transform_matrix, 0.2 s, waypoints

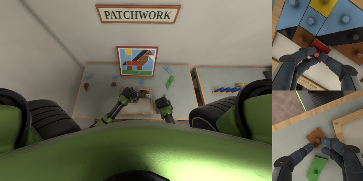R 207 -220 853, 4 11 -99, 32 94 12, 15, tips 0 -17 145, 12 16 147, -12 15 146. L 314 1 847, -5 11 -99, 41 -90 -12, 1, tips 0 10 145, 12 -11 147, -12 -5 145. Base. Head -2 69. Camera 87 -3 1674, 36 -1 -93, -4 -100 0
right matrix: -0.948 0.315 0.040 0.207 0.318 0.941 0.115 -0.220 -0.001 0.122 -0.993 0.853; gripper: 0.015; thumb: 0.000 -0.017 0.145; index: 0.012 0.016 0.147; middle: -0.012 0.015 0.146
left matrix: 0.912 0.408 -0.047 0.314 0.411 -0.904 0.115 0.001 0.004 -0.124 -0.992 0.847; gripper: 0.001; thumb: 0.000 0.010 0.145; index: 0.012 -0.011 0.147; middle: -0.012 -0.005 0.145
base: 0.000 0.000 0.000
head: -0.037 1.199

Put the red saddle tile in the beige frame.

right thumb: 0.000 -0.017 0.146; index: 0.012 0.016 0.146
left matrix: 0.904 0.424 -0.050 0.314 0.427 -0.897 0.114 0.002 0.004 -0.124 -0.992 0.846; gripper: 0.000; thumb: 0.000 0.007 0.143; index: 0.012 -0.005 0.145
